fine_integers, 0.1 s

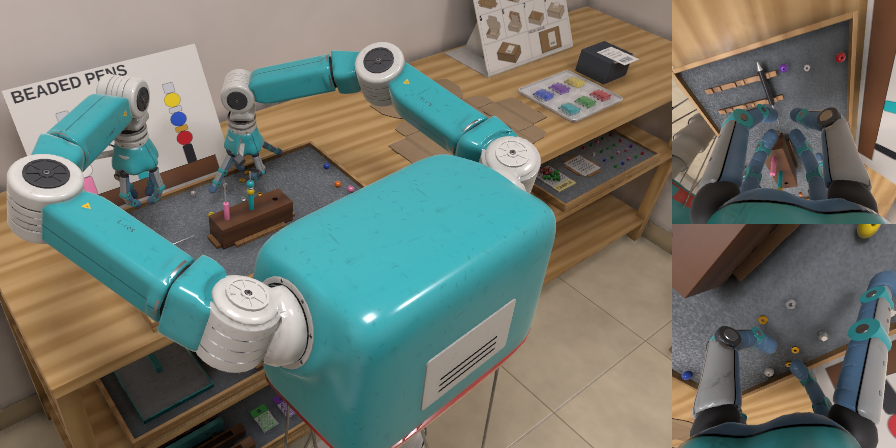R 578 -91 63, 2 -6 -100, 100 9 1, 24, tips 0 -19 111, 95 0 109, 0 19 111, -96 0 109. L 537 173 149, -1 -1 -100, 89 45 -1, 24, tips 0 19 123, 18 0 123, 0 -18 123, -18 0 123. Base. Camera -418 564 930, 56 -52 -65, -65 -76 6
57795,-9129,6288,20811,22771,-514,2384,0,-1870,11102,9526,0,10946,0,1854,11060,-9591,0,10889,53747,17300,14919,16461,26743,-216,2352,0,1856,12302,1816,0,12299,0,-1836,12277,-1815,0,12307,0,0,0

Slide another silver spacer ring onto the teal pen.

56929,-8153,6130,22548,21264,-381,2389,0,-1865,11103,9763,0,10792,0,1879,11075,-9669,0,10846,53746,17302,14920,16459,26742,-214,2357,0,1852,12306,1862,0,12264,0,-1850,12275,-1851,0,12261,-22,2,-3
